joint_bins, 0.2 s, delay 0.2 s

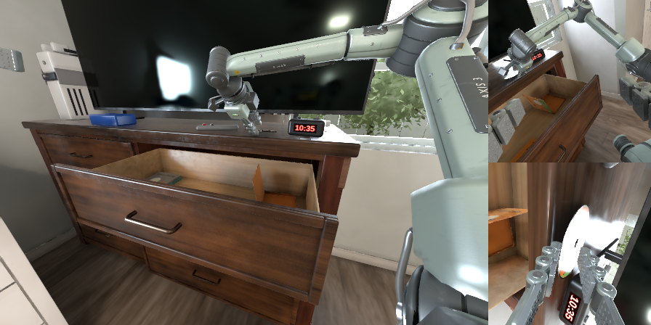R joints -26 137 41 104 -103 97 12, 572 -422 315, 36 -73 -58, 26 -51 82, 25. L joints 75 32 -21 97 -48 85 -25, 434 46 435, -26 -95 -20, -96 27 -3, 116. Torso joints 236. Camera 143 -55 389, 75 -56 -35, -60 -80 0

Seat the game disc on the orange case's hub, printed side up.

130 128 127 120 128 127 119 0 128 128 128 128 128 128 128 255 128
